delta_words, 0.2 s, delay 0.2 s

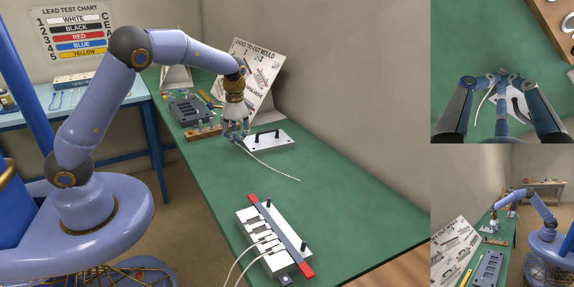R 51 493 778, 2 100 0, 80 -2 59, 2, tips 0 -12 145, 3 4 145, -10 4 145. Base. Camera 532, -2 55 83, 100 4 0

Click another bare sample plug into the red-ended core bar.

R up 92 near 13 tipaway 6 cw 3 tipright 10 close 2t500509495i489491491m512495493
